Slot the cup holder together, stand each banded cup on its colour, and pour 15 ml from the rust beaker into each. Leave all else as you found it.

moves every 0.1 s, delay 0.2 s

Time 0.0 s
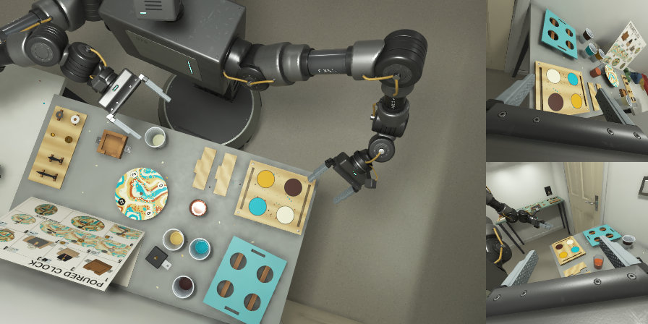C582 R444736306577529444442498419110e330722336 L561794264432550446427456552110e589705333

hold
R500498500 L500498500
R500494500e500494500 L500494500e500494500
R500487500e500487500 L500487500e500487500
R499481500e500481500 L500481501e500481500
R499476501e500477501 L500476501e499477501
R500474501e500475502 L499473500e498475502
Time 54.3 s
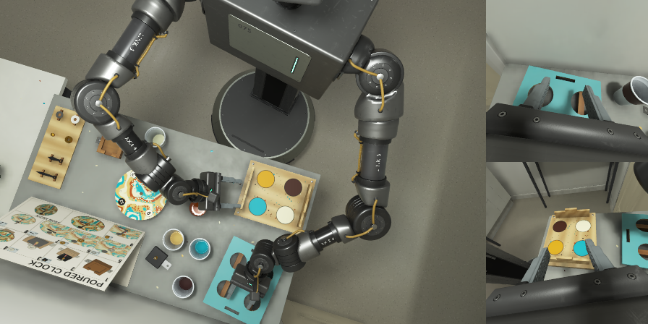C582 R498795262582557497496500400064e413718312 L497817177466561429410500543059e583759245

L500519500
L500514500
L500508500
hold
hold
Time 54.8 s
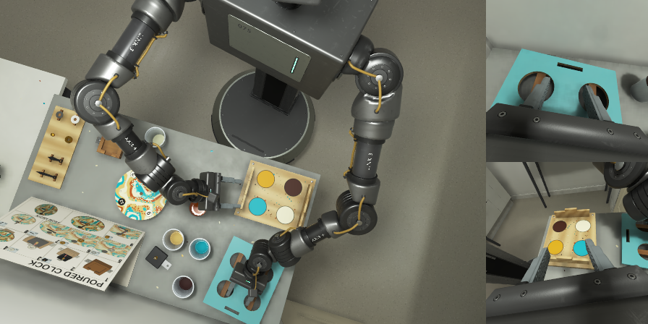C582 R498795262582557497496500400064e413718312 L496831176466561429410500543059e577764248

L500500501500500500460
L501500501500500500460
L501500500500500500460
L500499500500500500460
L500501500500500499490
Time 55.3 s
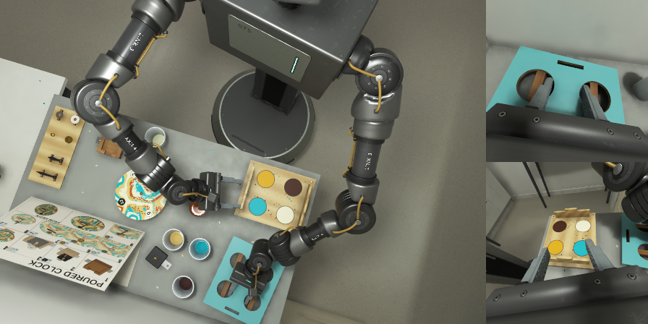C582 R498795262582557497496500400064e413718312 L497831176466561429410500543046e577765248

L500496500500500499490
L500491500500500500490
L500491499
hold
hold
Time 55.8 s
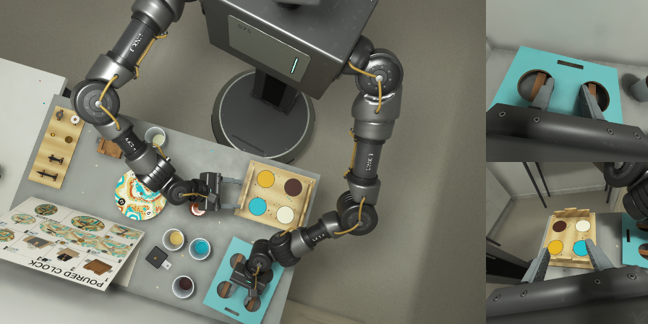C582 R498795262582557497496500400064e413718312 L497829176466561429410500543045e578764248

hold
hold
hold
L500499501
hold
hold
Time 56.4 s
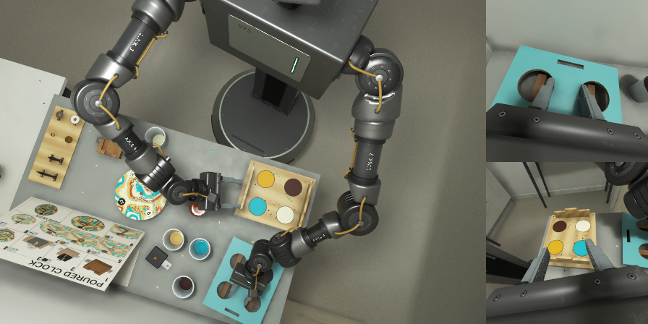C582 R498795262582557497496500400064e413718312 L497829176466561429410500543045e578764248

hold
hold
hold
L499500500
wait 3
L500489500
L500480500
L501483500
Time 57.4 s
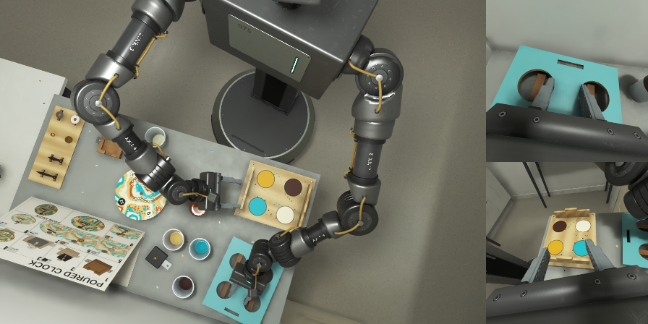C582 R498795262582557497496500400064e413718312 L496829176466562429410500543045e579763247

L500494500500500500465
hold
hold
hold
L507498515507500497525
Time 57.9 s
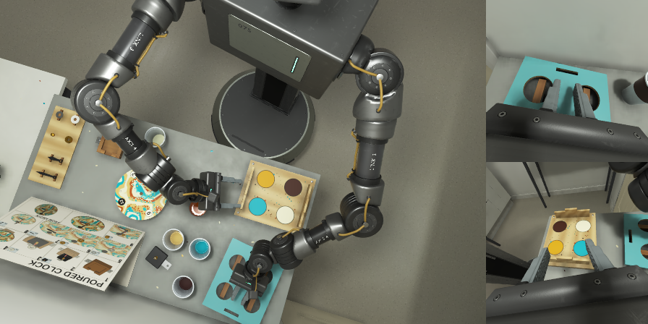C582 R498795262582557497496500400064e413718312 L496823176466561429410500543017e580761246

L514496530513500494540
L518494536516500492540
L518495536516500492540
L517494536516500492540
L516495534516500492540
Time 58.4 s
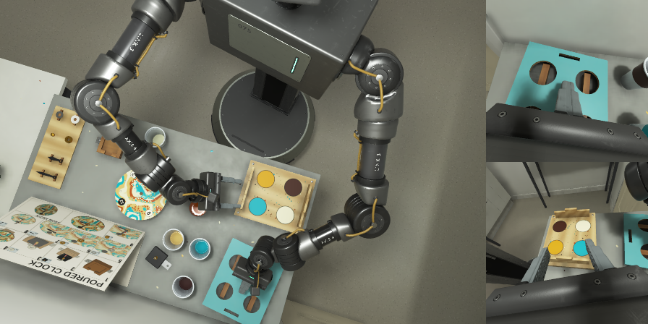C582 R498795262582557497496500400064e413718312 L501822186471573438410500543000e584760246

L511497521510500495532
hold
L501500502502500499500
hold
hold
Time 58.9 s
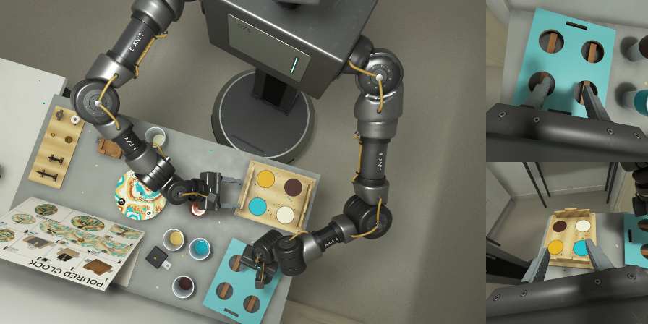C582 R498795262582557497496500400064e413718312 L507820199478586454410500543058e584759245

L500500500
L500508500
L500523498
L500529498
L500523499499499500500
